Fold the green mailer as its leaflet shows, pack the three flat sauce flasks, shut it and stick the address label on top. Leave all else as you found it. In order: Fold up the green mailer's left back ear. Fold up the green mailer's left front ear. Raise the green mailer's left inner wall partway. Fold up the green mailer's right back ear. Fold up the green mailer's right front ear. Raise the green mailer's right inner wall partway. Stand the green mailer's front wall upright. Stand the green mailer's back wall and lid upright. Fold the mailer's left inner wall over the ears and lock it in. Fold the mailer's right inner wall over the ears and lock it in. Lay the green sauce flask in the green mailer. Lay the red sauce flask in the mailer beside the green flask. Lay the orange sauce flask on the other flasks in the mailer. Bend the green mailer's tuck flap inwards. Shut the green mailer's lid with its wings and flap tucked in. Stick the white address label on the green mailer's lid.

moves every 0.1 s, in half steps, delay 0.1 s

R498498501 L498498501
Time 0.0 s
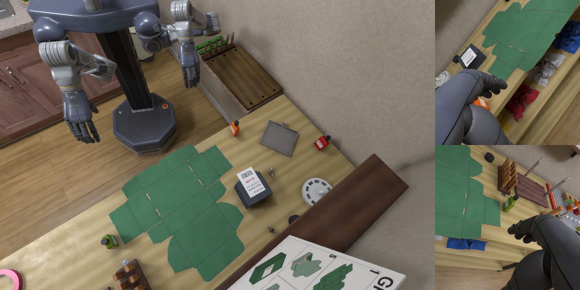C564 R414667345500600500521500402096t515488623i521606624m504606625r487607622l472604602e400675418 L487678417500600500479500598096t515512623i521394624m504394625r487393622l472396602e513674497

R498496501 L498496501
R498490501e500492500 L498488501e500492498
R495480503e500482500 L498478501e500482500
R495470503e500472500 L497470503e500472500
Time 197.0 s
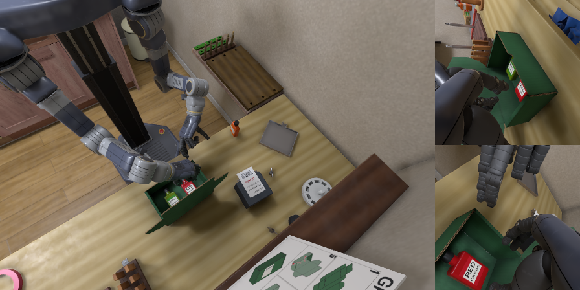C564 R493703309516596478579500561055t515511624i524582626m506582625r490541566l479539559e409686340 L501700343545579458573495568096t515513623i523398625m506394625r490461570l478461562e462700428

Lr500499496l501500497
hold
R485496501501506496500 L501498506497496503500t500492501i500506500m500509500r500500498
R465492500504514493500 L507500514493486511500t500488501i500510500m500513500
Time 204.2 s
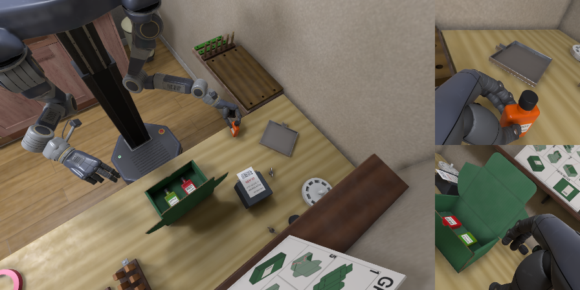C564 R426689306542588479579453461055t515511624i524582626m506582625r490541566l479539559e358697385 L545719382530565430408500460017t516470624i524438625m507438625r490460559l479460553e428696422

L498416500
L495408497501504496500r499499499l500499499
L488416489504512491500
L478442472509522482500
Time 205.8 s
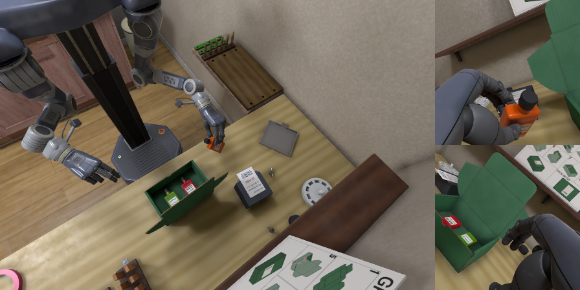C564 R425689306542588479579453461055t515511624i524582626m506582625r490541566l479539559e358697385 L518697345517578440448559562017t516470624i524438625m507438625r490457556l478458551e439699434

L455500442519548464500
L455500442521546464500
L455498442521546464500
L455498442521548464500m499513494
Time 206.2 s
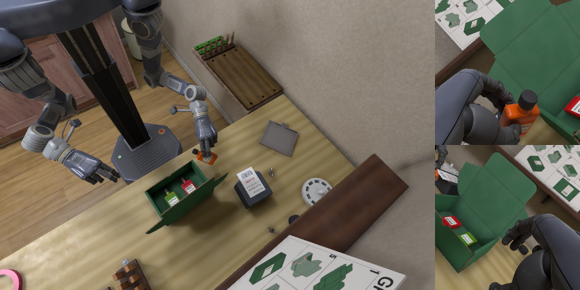C564 R426689306542588479579453461055t515511624i524582626m506582625r490541566l479539559e358697385 L508697331519582446491556582017t516470624i524438625m507438625r490457556l478458551e454701432

L453500441521548464500
L453500441521546464500
L453498441521546466500
L455498442521548466500e596470451
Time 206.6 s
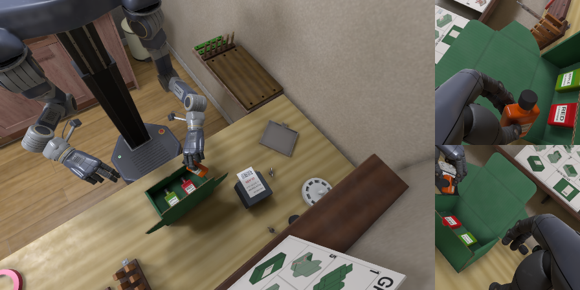C564 R426689306542588479579453461055t515511624i524582626m506582625r490541566l479539559e358697385 L498698318524585453535538586017t516470624i524438625m507438625r490457556l478458551e473699425

L455500442519548464500e592460444
L456504446519544465500
L459510451518540469500
L468528461514532477500
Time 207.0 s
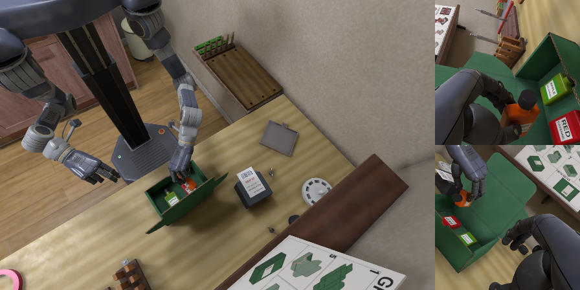C564 R426689306542588479579453461055t515511624i524582626m506582625r490541566l479539559e358697385 L489699306531585456570511571017t516470624i524438625m507438625r490457556l478458551e489689411

L479550476508520485500
L490570491504510493500
L496578499
L497568503
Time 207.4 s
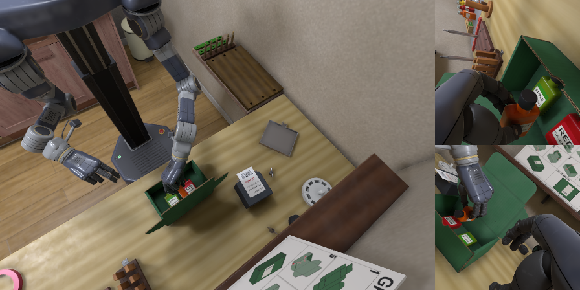C564 R425689306542588479579453461055t515511624i524582626m506582625r490541566l479539559e358697385 L485712301534584458579499561017t516470624i524438625m507438625r490457556l478458551e488690410

L499552504
L501534502
L500522502
L497514505
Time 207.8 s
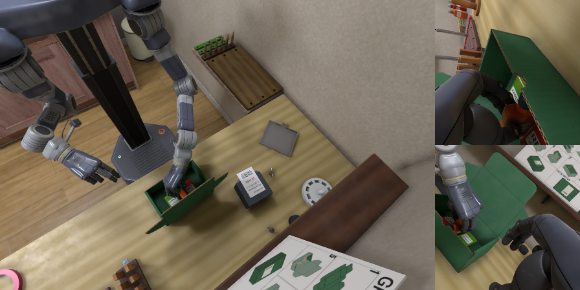C564 R425689306542588479579453461055t515511624i524582626m506582625r490541566l479539559e358697385 L485722301534584457579500561017t516470624i524438625m507438625r490457556l478458551e486691412

L494512507
L496508507
hold
hold
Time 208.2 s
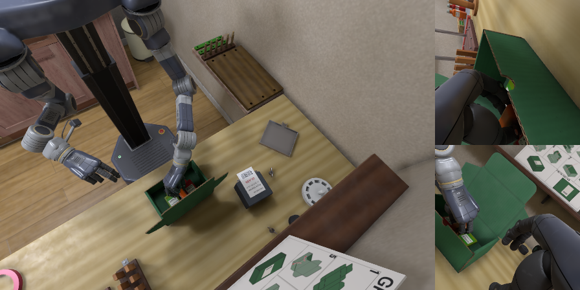C564 R425689306542588479579453461055t515511624i524582626m506582625r490541566l479539559e358697385 L485724302534584457579500561017t516470624i524438625m506439625r490457556l478458551e485692413

hold
L497502503t500489497i499505498m500506497
Lt500499500i500499500m500501500
L497502505t500501500i500498500m500498500
L497500505t500502500i500497500m500497500
L497494505t500503500i500497500m500496500
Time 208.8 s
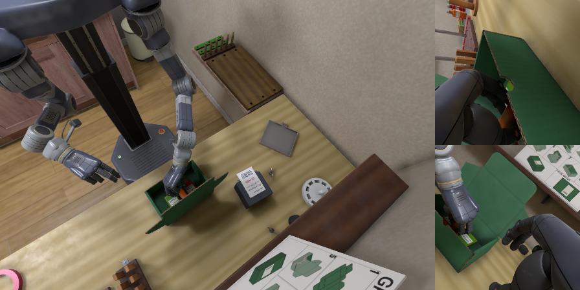C564 R425689306542588479579453461055t515511624i524582626m506582625r490541566l479539559e358697385 L484724302534584457579500561022t515473625i524436625m507437625r490457556l478458551e484692413

L497482505i500497500
L497466503t500501500r500501501l500501501
L497454503m500498500r500501502l501503503
L494438507i500499500r500502506l501503504
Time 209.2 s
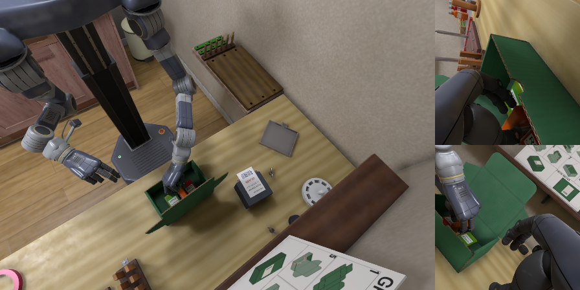C564 R425689306542588479579453461055t515511624i524582626m506582625r490541566l479539559e358697385 L484718303534584457579500561027t515475625i524433625m507434625r490458557l478459552e486692412

L493426511r500501504l501501505
L494432509t500499500r500503504l500500504
L494448507r500502503l500500502
L497472505r500501503l500500502
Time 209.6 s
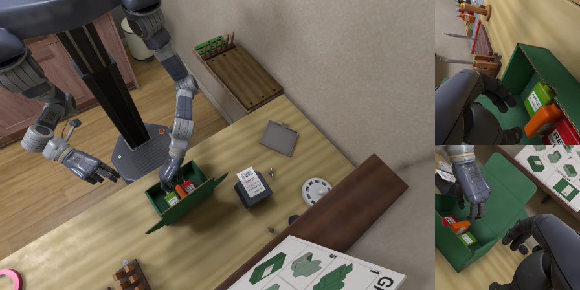C564 R425689306542588479579453461055t515511624i524582626m506582625r490541566l479539559e358697385 L483704304534584457579500561027t516474625i524432625m507433625r490461562l478461557e489690410

Lm500500501
Ll501500502
Lr500499502
L500498502500498502500t499498500m500501500
R499502496 L502488500497492503500t499499500i500501500l500500501
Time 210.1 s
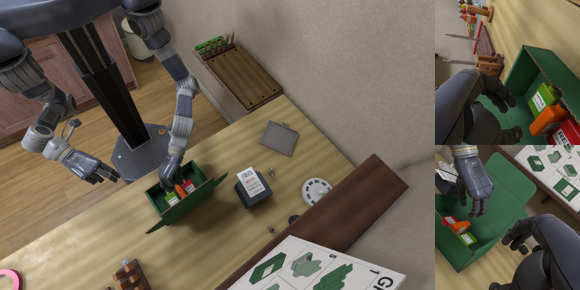C564 R425689306542588479579453461055t515511624i524582626m506582625r490541566l479539559e358697385 L483703304533584457579500562026t515474625i524432625m507433626r490460565l479461559e489689410

R503504488499502498500 L506474499496482507500
R508508475495504495500 L511456498496466516500
R511512464494506492500 L515442497495454521500
R513516456494506490500 L517436498492450523500
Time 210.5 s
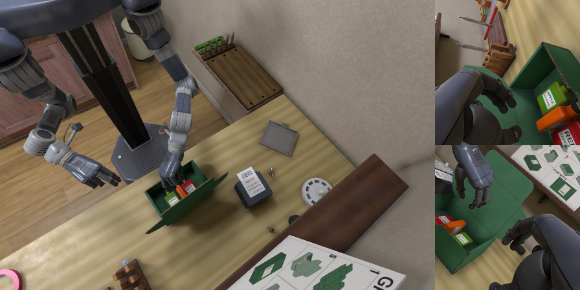C564 R427690301545586476576449460055t515511624i524582626m506582625r490541566l479539559e359697383 L485695304534586463562510578025t515473625i524433625m507433626r490460566l479461560e488689408

R514518450494508490500 L519436498492450523500
R515516448492508490500 L519434498492448523500
R514516450493508488500 L519434497492448523500
R514516450493508488500 L519434498492448523500e509478461
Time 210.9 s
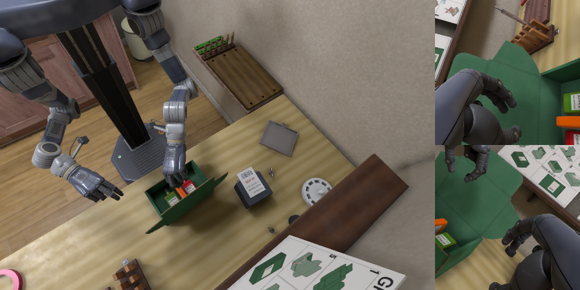C564 R431694289550581469570442459055t515511624i524582626m506582625r490541566l479539559e362699379 L489681303531590470525523594025t515473625i524433625m507433626r490460566l479461560e488687403

R514518450492506490500 L519434498492448523500
R516518450492506490500 L519434498492448523500
R517516448492508490500 L519436498494450523500
R516516450494508490500 L519436498494450523500
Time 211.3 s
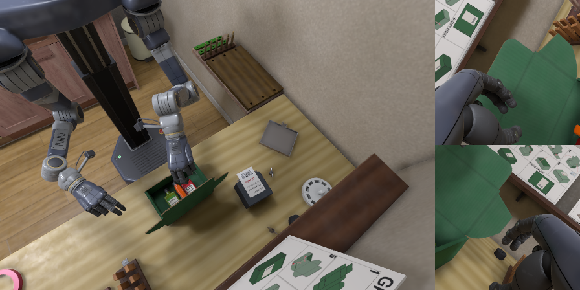C564 R435698277554575463563434459055t515511624i524582626m506582625r490541566l479539559e366700374 L494667303525594477483528594025t515473625i524433625m507433626r490460566l479461560e489681393

R514518450494508490500 L519436498492448523500
R514518450492508490500 L522440495493452521500
R514516450492508490500 L526448488495458519500
R515514454492508490500 L534470469497472512500
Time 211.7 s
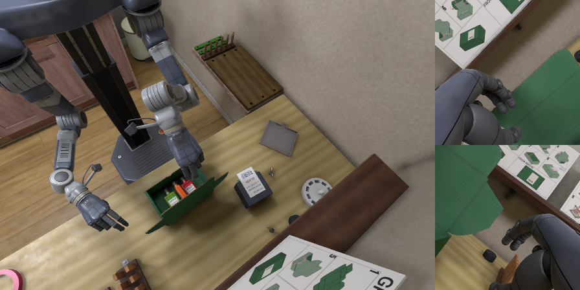C564 R438702265557569456555428459055t515511624i524582626m506582625r490541566l479539559e371701368 L498654301517596480447526580025t515473625i524433625m507433626r490460566l479461560e489671381

R514512460494506490500 L542494455499486506500
R509510473495504495500 L537504458
R504504484497502497500 L526504469498498500500
R501500494 L512502486
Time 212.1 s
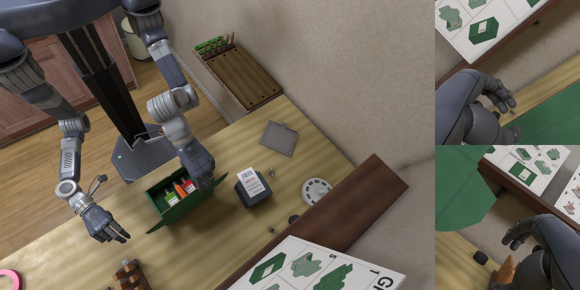C564 R441704258559565452550424459055t515511624i524582626m506582625r490541566l479539559e374701365 L506654292515597480440525576025t515473625i524433625m507433626r490460566l479461560e489666377

hold
hold
hold
hold
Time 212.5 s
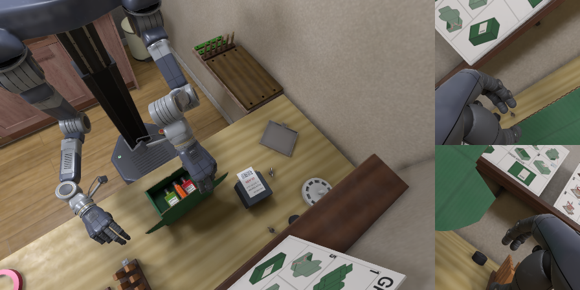C564 R441704258559565452550424460055t515511624i524582626m506582625r490541566l479539559e375701364 L507654291516597480440526576025t515473625i524433625m507433626r490460566l479461560e489666377

hold
R501498504
R503498505
hold
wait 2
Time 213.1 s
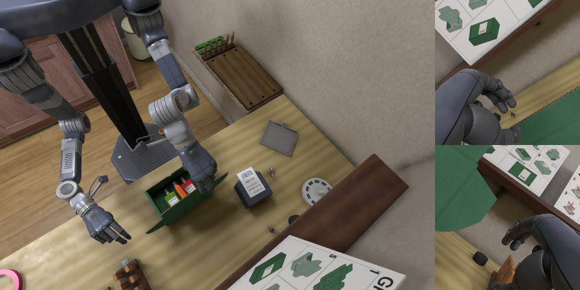C564 R441704258559565452550424460055t515511624i524582626m506582625r490541566l479539559e374701364 L506654291516597480441526576025t515473625i524433625m507433626r490460566l479461560e489666377

L499520504
L499540504
L499540504
L499528504498502500500
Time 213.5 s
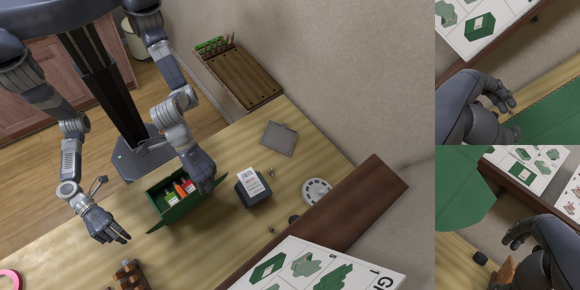C564 R441704258559565452550424460055t515511624i524582626m506582625r490541566l479539559e374701364 L506661291516597480441526576025t515473625i524433625m507433626r490460566l479461560e488670380

L499516504
hold
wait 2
Lt500494500i500505500m500506500
hold
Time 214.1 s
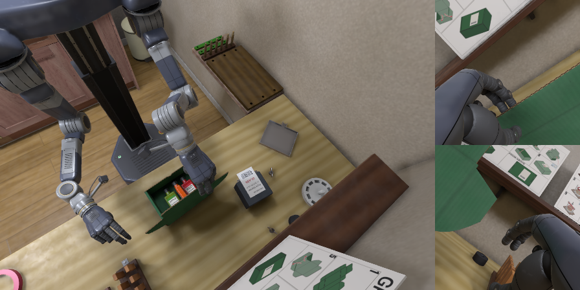C564 R441704258559565452550424460055t515511624i524582626m506582625r490541566l479539559e374701364 L506663292516596479441526577025t515473625i524434625m507433626r490460566l479461560e488672381

Li500505500m500506500
Lt500495500i500505500m500506500
Lt500495500i500505500m500506500
Lt500495500i500505500m500506500
